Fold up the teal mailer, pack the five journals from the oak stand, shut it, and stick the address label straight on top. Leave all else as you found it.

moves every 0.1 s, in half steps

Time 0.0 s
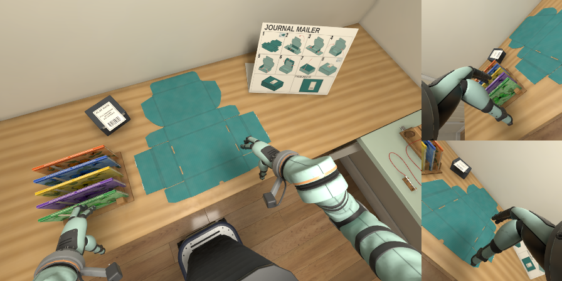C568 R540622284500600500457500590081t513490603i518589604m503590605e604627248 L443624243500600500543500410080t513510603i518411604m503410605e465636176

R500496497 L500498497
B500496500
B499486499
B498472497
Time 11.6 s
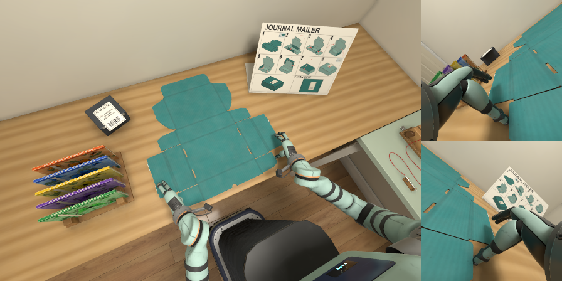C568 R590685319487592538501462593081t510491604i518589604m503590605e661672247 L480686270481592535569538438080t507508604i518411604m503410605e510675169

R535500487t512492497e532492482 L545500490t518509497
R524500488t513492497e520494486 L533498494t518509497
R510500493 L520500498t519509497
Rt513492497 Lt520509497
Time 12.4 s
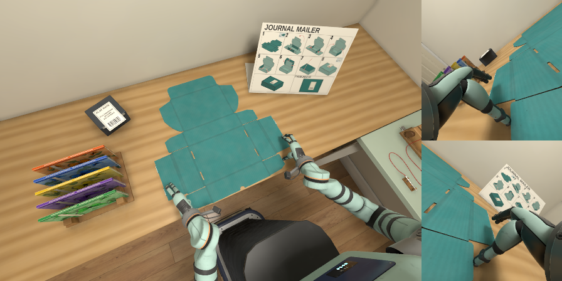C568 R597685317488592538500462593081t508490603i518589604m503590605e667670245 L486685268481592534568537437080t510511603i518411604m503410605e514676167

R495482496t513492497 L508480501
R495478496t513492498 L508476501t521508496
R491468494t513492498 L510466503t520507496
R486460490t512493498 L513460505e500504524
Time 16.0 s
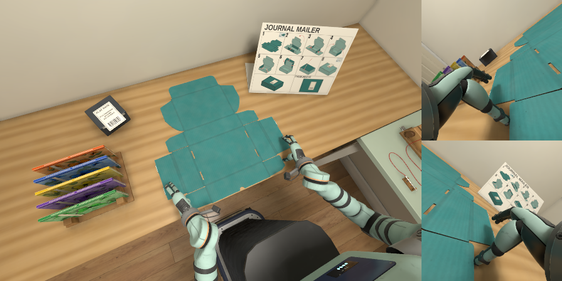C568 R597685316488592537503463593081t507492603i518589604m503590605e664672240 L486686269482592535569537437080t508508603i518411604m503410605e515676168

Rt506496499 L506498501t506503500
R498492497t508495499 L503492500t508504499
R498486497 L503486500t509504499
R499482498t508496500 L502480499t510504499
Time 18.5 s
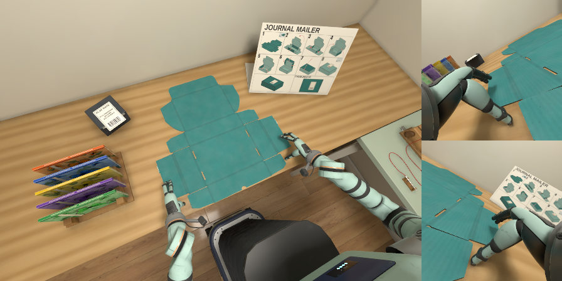C568 R599685318466591524486469594081t513490603i518589604m503590605e679663244 L483685269506591541558530424080t513510603i518411604m503410605e497669160

R510486500510524483500 L504486492496474518500
R509486499510526483500 L504486492496472518500
R508484501510524483500 L504484492494472519500
R507488503508522484500 L505488494496474518500
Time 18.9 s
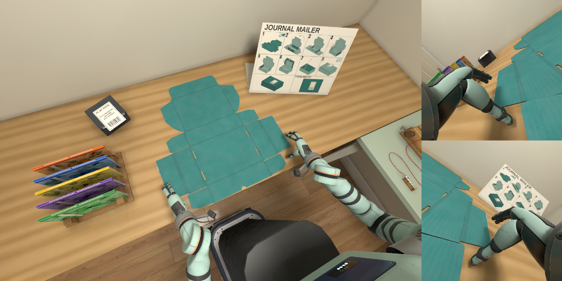C568 R601683319482592536499464593081t513490603i518589604m503590605e669670239 L483683267486592537568536436080t513510603i518411604m503410605e511674165

R500506497505514489500e472514495 L508504497498484511500
R494520495 L510520500
R495514496 L508516501
hold
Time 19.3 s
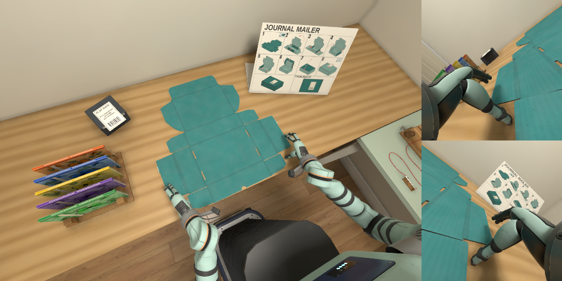C568 R601686319487592538501462593081t513490603i518589604m503590605e666672238 L485686267481592535570538439080t512510604i518411604m503410605e517676167

Lt500501500
hold
R499502498t500498500
R492500496 L504500502
R487500495 L511500505
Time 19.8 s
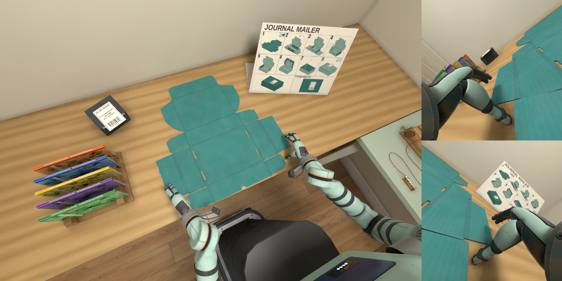C568 R600686318487592537501463593081t511491603i518589604m503590605e665672238 L485686268482592535570537439080t511509603i518411604m503410605e517676167

R485500493t502497499 L515500507t502502499e498500504
R485500493 L513500505t503503499e491498504
Rt504497500 L510500503500500500500e494500502
L506498501t506504500e498500501
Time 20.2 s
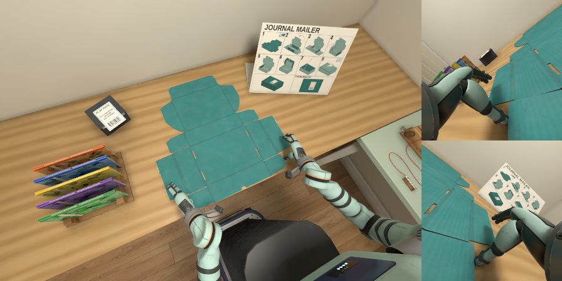C568 R598685317487592537501463593081t507492603i518589604m503590605e663673238 L488686269481592535569537438080t508508603i518411604m503410605e516676168

R498494497t509495499 L503492500t508504499e494498502
R498488497t510495499 L503486500t509505499e490498503
R498482497t511494499 L503482500t510504499e493500505
R498478497t511495499 L503478498t511504499e500502507
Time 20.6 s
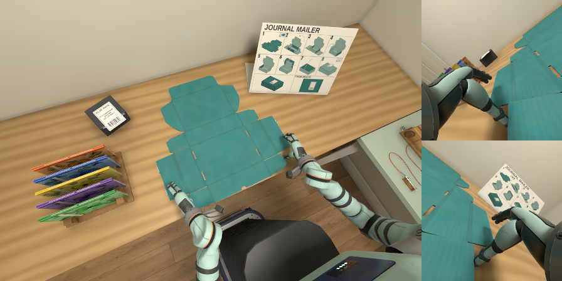C568 R598684317487592538501462593081t508491603i518589604m503590605e663673238 L487684269481592535569537438080t508510603i518411604m503410605e514676168

R494468495t512494499 L507468500t512504499e508504514
R488460494t512494498 L513460505e510504525
R481456491500502503500t513494498 L517456507t511505499e505504528
R481460491 L519460506t512505499e505504528
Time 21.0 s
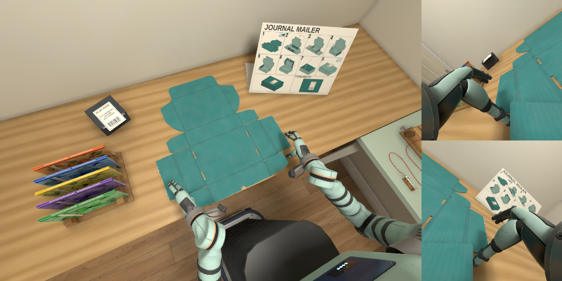C568 R596676317487592538501462593081t510490603i518589604m503590605e659674240 L489676269481592535569537438080t512510603i518411604m503410605e515676172

R499474498498498504500t513494498 L500474500502502496500
R519490509497494507500t509496499 L477490492503506493500t505503499
R525508511495486511500t504499500 L473508490503514490500t503501499
R521522509493478515500t497501501 L479524491505522487500t501500500
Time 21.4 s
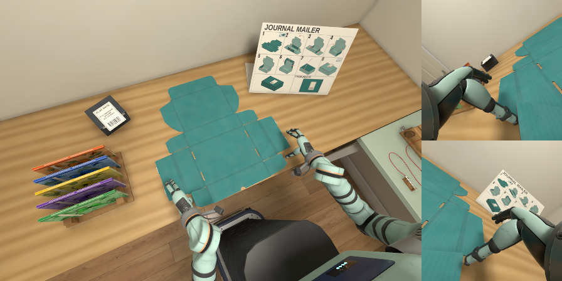C568 R598675318481592534497465594081t523485602i518589604m503590605e663672241 L487674269488592537567535434080t522514602i518411604m503410605e510675171

R513534508492476516500t492504501 L487534495507526483500t494498501
R506542505492476516500t491504501e567462511 L492540499506524481500t491497501
R502540503492478516500e556464509 L496540501506522484500t492497501
R501534502493482515500e537474508 L498536501505518487500
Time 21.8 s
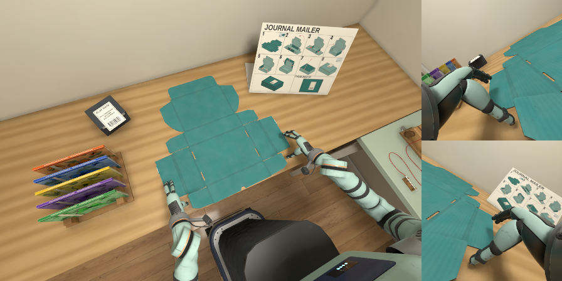C568 R599683319465591523484470594081t514489603i518589604m503590605e677665243 L485683269507591542558530424080t515512603i518411604m503410605e499670161

R502520499 L500520500504510492500
R500504497500496503500
hold
L500496497
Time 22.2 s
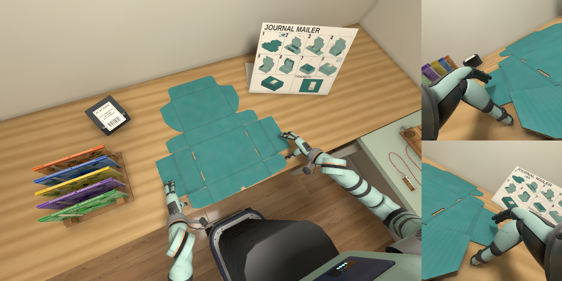C568 R599686319461590520480471594081t513489603i518589604m503590605e680663244 L485686269512590543556530422080t513511603i518411604m503410605e497668160

hold
hold
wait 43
R481494491497494502500 L516492506499506496500
R464488484496490505500 L534482513500512493500
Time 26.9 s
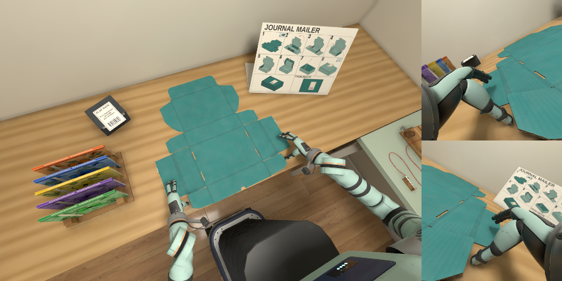C568 R596686318459589518478472593081t513489603i518589604m503590605e679663245 L488685270515589542554528421080t513511603i518411604m503410605e496668160

R461470483498488504500 L538466515501514494500
R461450483498486501500 L538450515500514497500
R453448479498484501500 L546448519500516500500
R449454477500482500500 L552456522500518500500
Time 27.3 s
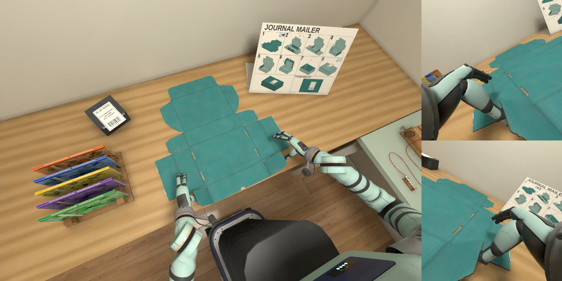C568 R586676314456589512468472591081t511489603i518589604m503590605e677663251 L497675274521589540545528415080t511511603i518411604m503410605e492668166

R444462476499480496500t503500501 L556466524498518504500t503500500
R438472475501480492500t503500500 L560474526494518509500
R436484472505482487500t503501500 L563486526492520513500t502500500
R435494470507482483500 L566494527493520515500
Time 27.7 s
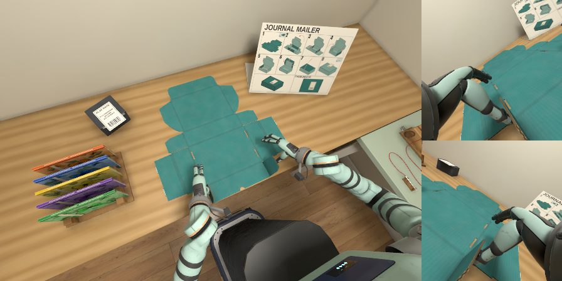C568 R573672308463592508452474584081t513490603i518589604m503590605e668664261 L511672280519593533529526408080t513510603i518411604m503410605e490669178

R436506469510480483500 L565506525494518519500
R439518470512480482500e450506526 L562518522495518521500
R445530471513480484500t501501500e456504521 L557530518498520521500
R451540473513480484500t501502500 L550540516498520521500
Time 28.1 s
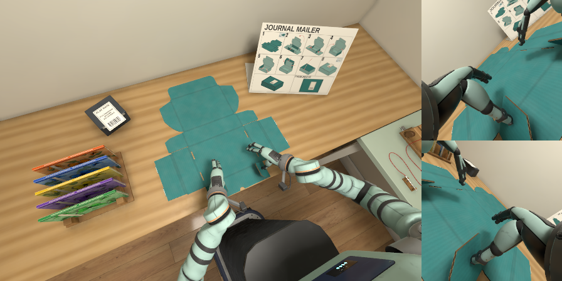C568 R560678302474596512437474573081t514490603i518589604m503590605e656665266 L523678286508596527511526404080t513511603i518411604m503410605e494670188

R462544478514482485500 L540544511497518520500
R474542484514484488500t500503501 L529542506500516517500
R487526489507490493500t500503501 L516526501
Rt500503501 L506506498500502503500
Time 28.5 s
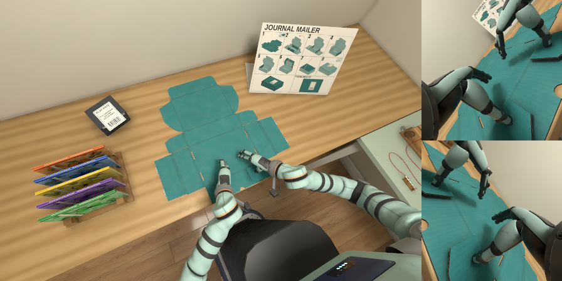C568 R555684299481597517428475564081t513493603i518589604m503590605e652666267 L528684287500597526500526403080t512510603i518411604m503410605e495670191

R500506500 L502506499
Rt502501500
Lt503501499
hold
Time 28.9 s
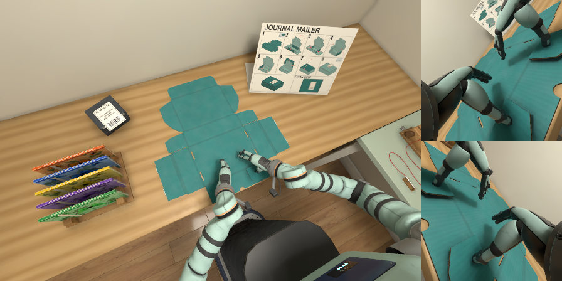C568 R555685299482597516428476564081t513493603i518589604m503590605e652666268 L528685287500597525499525403080t511510603i518411604m503410605e495670192

L499504498
Rt502501500 Lt504499500
R501498502 L499496498t504498501e492496496
R501470502502502503500 L499468498t505497501
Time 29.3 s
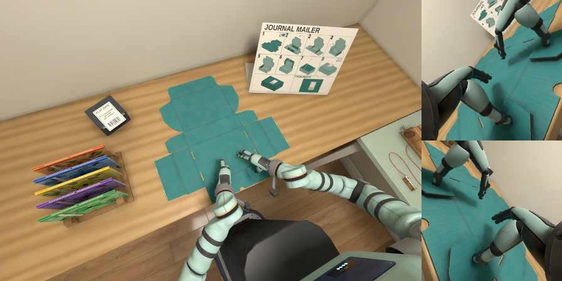C568 R555684299482597516428476565081t514493603i518589604m503590605e652666268 L528684287500597524499524403080t514510603i518411604m503410605e494670192

R504434502503506505500 L496434498504496499500t505496501
R515408504502512503500 L485410493504490499500t502496501
R526402516504518502500t500498501e477494516 L471402491504482499500t498500501
R532420541504524502500t499496501e481490521 L447418505504474499500t497502500
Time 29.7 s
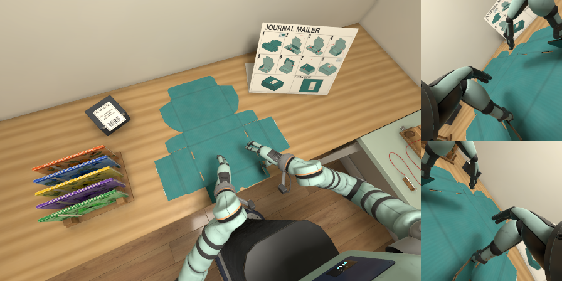C568 R559665303481596520435472571081t514492603i518589604m503590605e648665270 L523665286498596528509528404080t516508604i518411604m503410605e496670197

R534444569503530505500e487490519 L427444522504468499500t497504499
R532472590502532506500t499498500e497488520 L415472539506468498500
R526492599503532508500e501486522 L410492549506470498500
R525500600505530507500 L408500553506470498500
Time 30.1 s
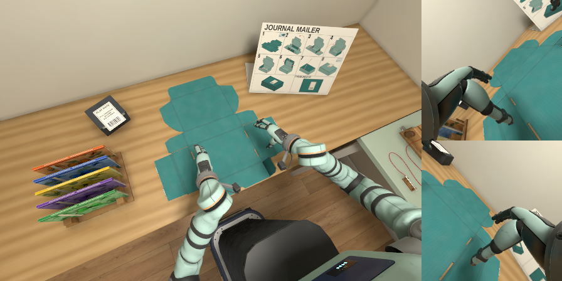C568 R565661323482595525455469584081t513490603i518589604m503590605e647663275 L504661296493595530531530410080t513511603i518411604m503410605e494667203

R526500602505528507500 L408500553509470499500
R526500602505530507500 L408500553509470499500e479478525
R524500603505530507500 L408500553509470499500e479476529
R524500603505530507500 L408502553509470499500e484476533
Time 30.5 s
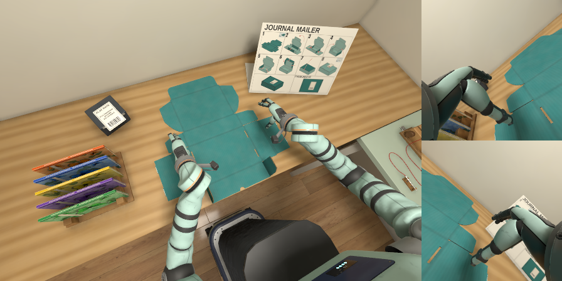C568 R570661346484594531476466591081t513489603i518589604m503590605e644659280 L483661308488594533551534421080t513511603i518411604m503410605e490663209

R526502602505530507500 L409502552509470499500e488474538
R526504602505528507500 L409504552509470499500
R524512596505528507500 L414514549508472497500
R519542575505522507500 L432544536506478498500
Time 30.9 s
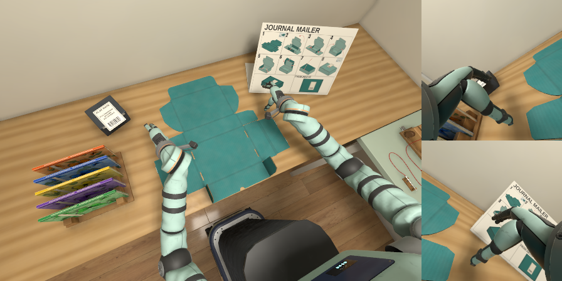C568 R574665368486592536497464593081t513489603i518589604m503590605e639654286 L464665319483592534567536435080t513511603i518411604m503410605e488657217

R513568550503514505500 L453570524506486501500
R508572521e494502499 L478572511
R503558505e499504496 L494558499
R503532498e498504497 L500532497500498500500
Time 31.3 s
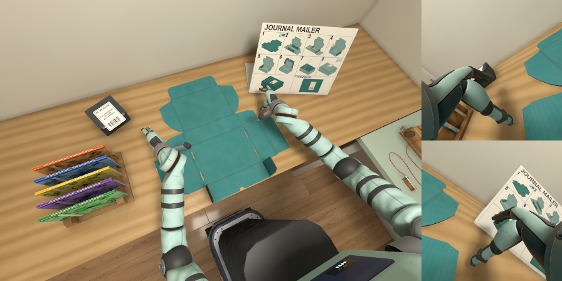C568 R576679373487592537501463593081t513489603i518589604m503590605e637654286 L460679322481592535570537439080t513511603i518411604m503410605e489658218

Re497500500
L500498497
hold
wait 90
R500508497500502500500 L499508498
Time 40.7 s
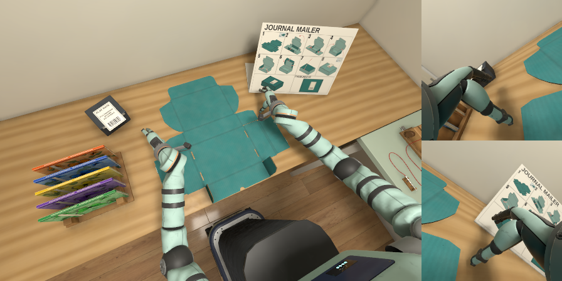C568 R576680373487592537501463593081t513489603i518589604m503590605e638654285 L460680322481592535570537439080t513511603i518411604m503410605e489658218

R500522497 L497520500
R498526497 L497526500500502500500
R498522497 L497524500
R500512497 L499512498
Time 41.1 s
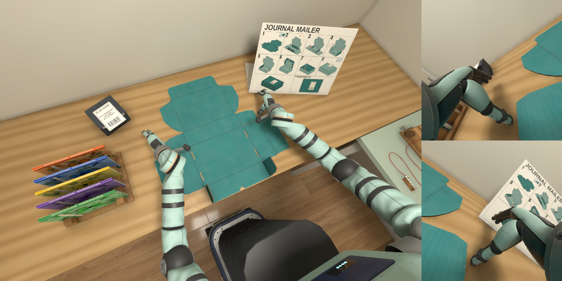C568 R575686373487592537502463593081t513489603i518589604m503590605e636655284 L459686322482592535569537438080t513511603i518411604m503410605e489658218

hold
hold
Lt499501500
hold
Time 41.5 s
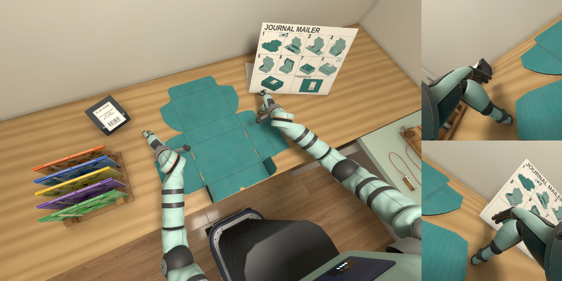C568 R575686373487592537502463593081t513490603i518589604m503590605e636655284 L459686322482592535569537438080t513510603i518411604m503410605e489658218

hold
R494502495 L508500501
R487500492 L515500504t499501499
R484500492t502497499 L516500506
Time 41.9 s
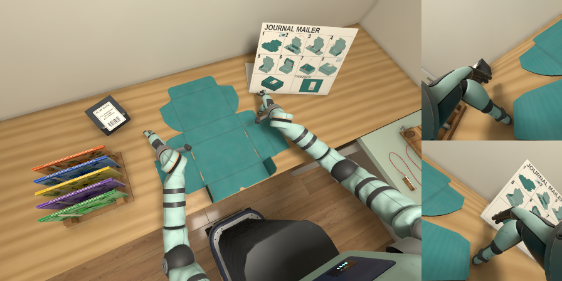C568 R574686372487592537502463593081t511491604i518589604m503590605e635656284 L461686322482592534569537438080t511509603i518411604m503410605e490658218

R484500494 L516500506t502502499
R489500495t503497499 L511500505
R495498496t506496499 L507500503503500500500t506503500
R498494497t509496499 L503494500t509503500e494498502
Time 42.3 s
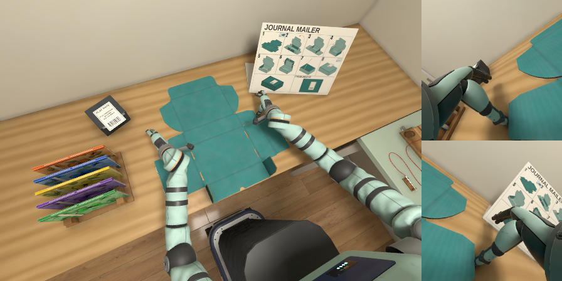C568 R572686371487592537501463593081t507492603i518589604m503590605e634656284 L462686323481592534569537438080t506508603i518411604m503410605e491658219

R498488497501502502500t510495499 L503486500t510503500
R498480497 L503480500t511503499
R497476495t510496499 L504476499t512504499
R494468495 L510466500t511503499
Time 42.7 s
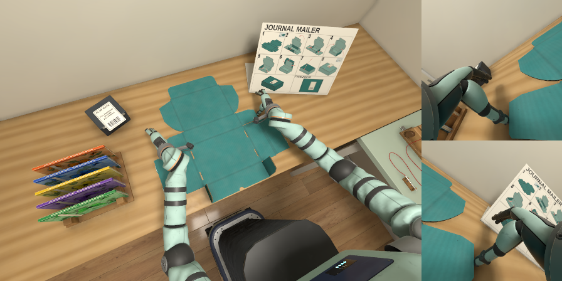C568 R572683371487592537501463593081t508491603i518589604m503590605e634656284 L462683323481592535569538438080t508507603i518411604m503410605e490658219

R487458492e493490510 L514458502t509503499
R483458490t514496499 L519456506t514504498
R481460491t515496498 L519460506
R500472500500498503500t515495498 L500472500502502496500t515504499
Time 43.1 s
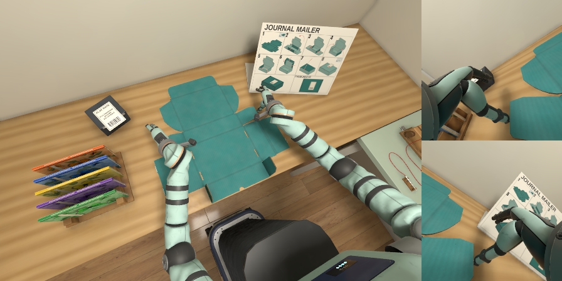C568 R570674370487592537501462593081t509492603i518589604m503590605e633654286 L465674324481592535569538438080t510506603i518411604m503410605e491657221

R520488508497494507500t512496498 L480488492503506493500t513503499
R524508513495488511500t503498499 L471508491505512489500t505500500
R521522512493480515500t498500501 L475522493504520485500t499500501
R515534507490474517500t495501502 L487534495504526482500t495501501
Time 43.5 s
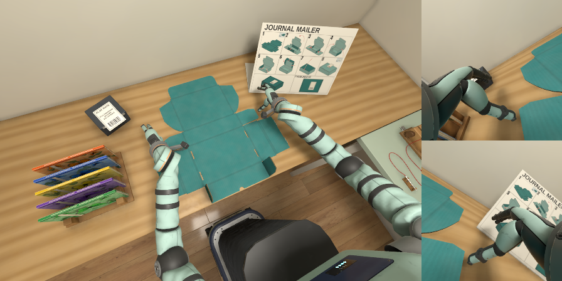C568 R573676373477592532494466594081t518488602i518589604m503590605e640653287 L460676323492592538565534432080t520509603i518411604m503410605e485656217

R508540504490474517500t496501502 L493540497506526481500t495502501
R505540504493478517500 L494540499507522483500
R504534502495482513500t497501500 L497534500507518485500
R502518499496490508500 L499518498t497500500e484486499
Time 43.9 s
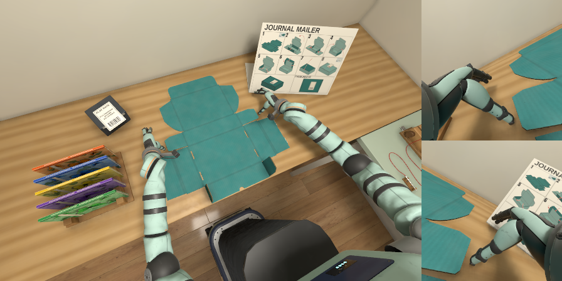C568 R574685374462590521482470594081t514489603i518589604m503590605e646651288 L459685324510590542556529423080t515511603i518411604m503410605e479653214

Rt499500500 Le492490503
hold
hold
hold
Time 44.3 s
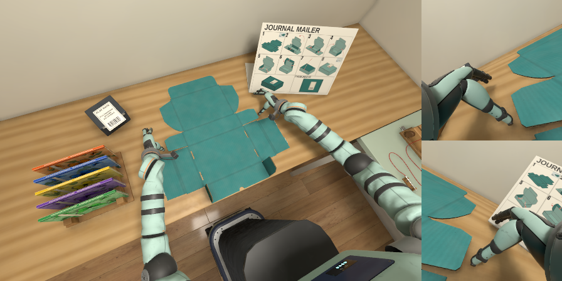C568 R574686373461590520481471594081t513489603i518589604m503590605e646650288 L459686324512590542556529422080t513511603i518411604m503410605e478652213

hold
R483494493498494504500 L517494510501508494500
R465486486496490505500 L533486518501514492500
R460466482498488504500 L538466519501514494500
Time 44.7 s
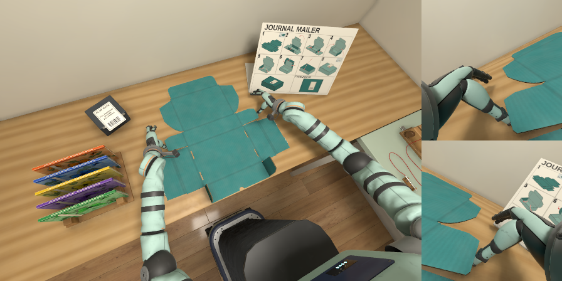C568 R569684372458589516477472593081t510489603i518589604m503590605e645649289 L464684326518589542552528419080t511511603i518411604m503410605e478650215

R460448482500486503500 L542448517500514497500
R454448481498484501500 L547446518500516500500
R448452478500482500500t504500500e483472524 L551454520498518501500t504500500
R441464476501482494500t505500500 L556464524496518505500
